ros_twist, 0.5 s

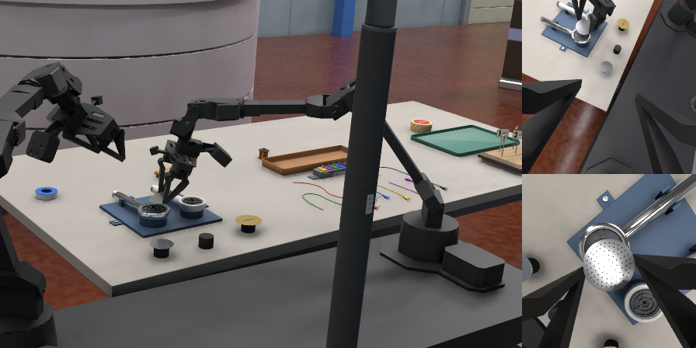R 414 1 75, 11 26 -96, 94 -34 2, 59. L 238 226 250, 14 -60 -79, -96 -27 3, 66. Camera -1165 890 760, 77 -55 -33, -56 -82 7

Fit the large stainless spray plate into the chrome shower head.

right_twist: {linear: {x: 0.002, y: 0.031, z: -0.035}, angular: {x: 0.02, y: 0.03, z: 0.02}}
right_gripper: {position: 0.056}
left_twist: {linear: {x: 0.000, y: 0.000, z: 0.000}, angular: {x: 0.00, y: 0.00, z: 0.00}}
left_gripper: {position: 0.066}
